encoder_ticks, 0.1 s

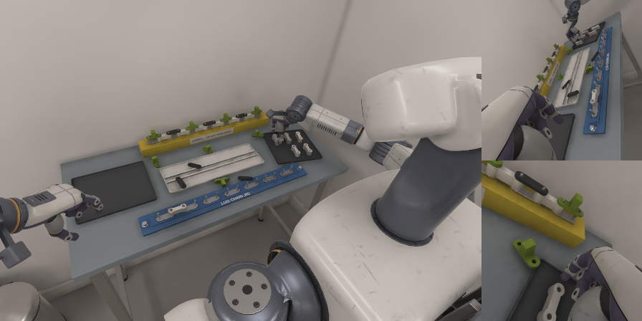R joints 58 44 -57 82 39 -71 49, 683 -315 35, 0 1 -100, 96 -27 0, 44, tips 15 6 124, 15 87 125, 7 43 74, -10 40 66, -21 39 59. L joints 80 99 -76 105 137 -64 -63, 420 410 201, 13 -22 -97, -49 84 -26, 34, tips 15 -13 124, 15 -80 125, 7 -43 74, -10 -40 66, -22 -39 60. Torso joints 683. Base. Camera -21 321 712, 62 -41 -67, -49 -87 8
2706,2544,1405,2981,2492,1245,2610,44,15,6,124,15,87,125,7,43,74,-10,40,66,-21,39,59,2957,3175,1182,3245,3606,1315,1335,34,15,-13,124,15,-80,125,7,-43,74,-10,-40,66,-22,-39,60,683,0,0,2048

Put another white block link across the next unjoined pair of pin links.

2695,2540,1402,2972,2482,1259,2614,44,15,6,124,15,87,125,7,43,74,-10,41,66,-21,39,59,2957,3174,1181,3244,3607,1315,1334,34,14,-12,124,15,-81,125,7,-43,74,-10,-40,66,-22,-39,60,683,0,0,2048
